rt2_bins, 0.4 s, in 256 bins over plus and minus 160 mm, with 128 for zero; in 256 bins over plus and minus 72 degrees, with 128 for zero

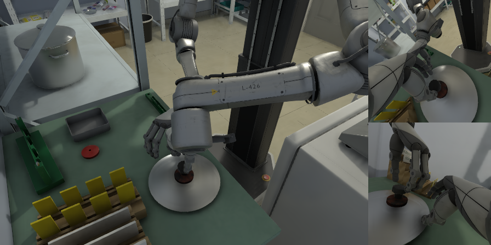R 558 160 886, 48 34 -81, 87 -7 48, 60, tips 13 14 134, 25 90 136, 6 89 135, -11 90 131. L 553 247 929, 1 1 -100, 39 92 1, 47, tips 13 -19 134, 25 -82 135, 7 -83 135, -11 -44 71. Base. Camera 841 613 1476, -46 -59 -66, -78 62 0

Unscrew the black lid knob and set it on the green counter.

0 128 128 128 128 128 128 87 128 127 128 128 128 128 128 128 128 128 128 128 127 128 127 128 128 42 140 128 128 128 128 128 128 128 128 128 128 128 128 128 128 128
